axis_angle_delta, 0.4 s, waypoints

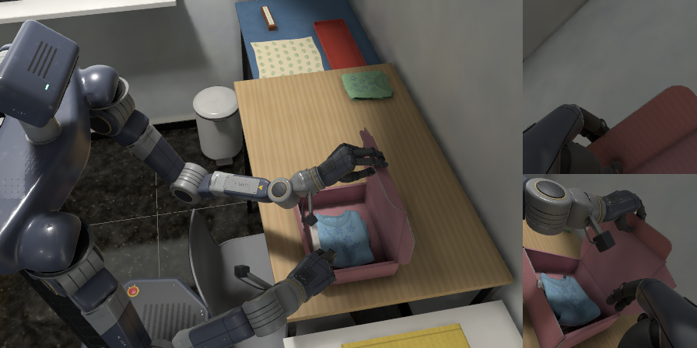R 570 -159 1029, 28 29 -91, 64 66 40, 82, tips 15 -2 124, 24 95 126, 6 95 126, -10 40 66, -21 39 60. L 733 52 1161, 98 14 -17, -17 -2 -99, 9, tips 15 -36 123, 24 -61 126, 6 -59 125, -10 -43 56, -22 -42 50. Base. Camera 445 -641 1996, 1 63 -78, 100 -3 -1

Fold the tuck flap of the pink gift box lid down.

right position: 0.0 0.0 0.0; gripper: 8.2; thumb: 0.1 0.1 0.1; index: 0.0 0.0 0.0; middle: 0.0 0.0 0.0; ring: 0.0 0.0 0.0; little: 0.0 0.0 0.0
left position: 0.2 0.1 -0.2; rotation: -0.61 0.26 0.75 0.2; gripper: 4.5; thumb: 0.0 1.8 0.1; index: -0.2 -2.2 -0.3; middle: 0.0 -1.5 0.0; ring: 0.0 0.3 0.8; little: 0.1 0.3 0.7
base: 0.0 0.0 0.0
